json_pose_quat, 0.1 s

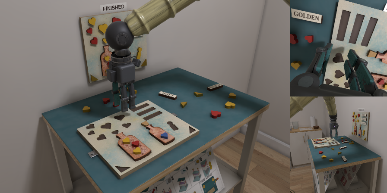R 726 123 64, 0 0 -100, -98 19 0, 42. Base. Camera 157 582 477, 63 -62 -47, -71 -70 -2
{"arm": {"position": [0.726, 0.123, 0.064], "rotation": [0.001, -0.636, 0.772, 0.001], "gripper": 0.042}, "base": [0.000, 0.000, 0.000]}

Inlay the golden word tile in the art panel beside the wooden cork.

{"arm": {"position": [0.745, 0.106, 0.063], "rotation": [0.002, -0.504, 0.864, -0.004]}}
